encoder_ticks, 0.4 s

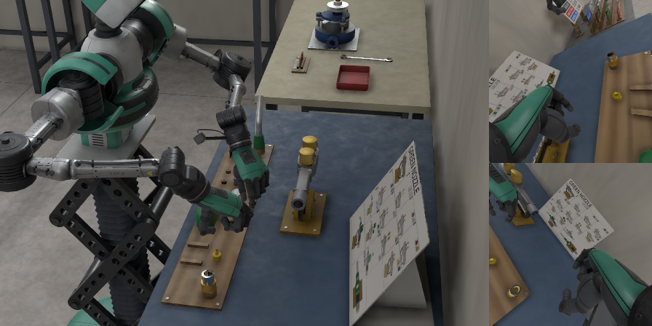R joints 94 101 -93 114 98 -53 -15, 412 -409 1044, 0 -1 -100, 90 43 0, 27, tips 16 17 107, 16 76 107, 6 44 74, -10 40 66, -21 39 60. L joints 60 20 -80 107 38 -62 35, 397 -123 931, 3 -4 -100, -63 78 -5, 16, tips 15 -25 124, 16 -68 126, 6 -43 74, -10 -40 66, -22 -39 60. Torso joints 329. Base. Camera 731 -1568 1969, -19 83 -53, 98 21 -3
3116,3194,991,3347,3163,1450,1872,27,16,17,107,16,76,107,6,44,74,-10,40,66,-21,39,60,2728,2281,1139,3260,2484,1341,2447,16,15,-25,124,16,-68,126,6,-43,74,-10,-40,66,-22,-39,60,329,0,0,2048

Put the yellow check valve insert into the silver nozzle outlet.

3116,3194,991,3346,3163,1450,1872,27,16,18,107,16,76,107,6,44,74,-10,41,66,-21,39,60,2668,2151,1084,3183,2359,1339,2516,0,16,-36,122,16,-55,123,6,-44,73,-10,-41,65,-21,-40,59,329,0,0,2048
